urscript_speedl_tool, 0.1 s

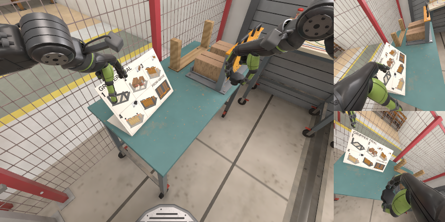R 223 289 387, 1 100 0, -50 0 87, 37, tips 15 19 124, 24 71 125, 6 73 125, -10 43 56, -22 42 51. L -151 304 356, 16 99 0, -1 1 -100, 96, tips 15 12 123, 24 -106 124, 7 -106 126, -10 -40 66, -21 -39 60. Base. Head 0 50. Camera 683, 0 77 64, 100 0 0

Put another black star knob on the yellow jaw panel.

speedl(in_tool([0.000, 0.000, 0.000, 0.00, 0.00, 0.00]), a=5) # right
rq_move(195) # right
set_thumb([0.000, 0.000, 0.000]) # right
set_index([0.000, 0.000, 0.000]) # right
set_middle([0.000, 0.000, 0.000]) # right
set_ring([0.000, 0.000, 0.000]) # right
set_little([0.000, 0.000, 0.000]) # right
speedl(in_tool([0.000, 0.000, 0.000, 0.00, 0.00, 0.00]), a=5) # left
rq_move(0) # left
set_thumb([0.000, 0.000, 0.000]) # left
set_index([0.000, 0.000, 0.000]) # left
set_middle([0.000, 0.000, 0.000]) # left
set_ring([0.000, 0.000, 0.000]) # left
set_little([0.000, 0.000, 0.000]) # left
set_base([0.009, 0.201, -0.54])
set_head([0.00, 0.00])
